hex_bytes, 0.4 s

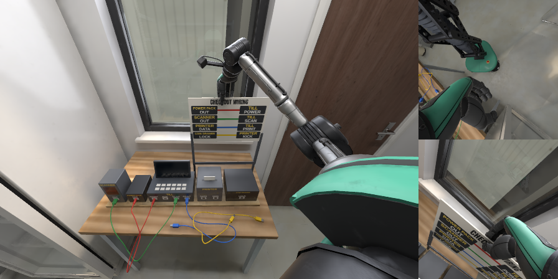R 55 208 597, 1 100 6, -11 -6 99, 0, tips 16 42 124, 21 54 125, 5 53 125, -12 53 121, -27 53 109. L -556 496 20, -49 85 20, -79 -53 30, 30, tips 15 -24 124, 21 -69 125, 4 -70 125, -12 -70 122, -28 -72 109. Base. Head -32 34. Camera 1530, 0 57 83, 100 0 0

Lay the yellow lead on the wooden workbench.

80A7E2A11800800800FFF800800800800800800800800800800800800800800800800800800800800800AE8800800800800800800800800800800800800800800800800800800800800
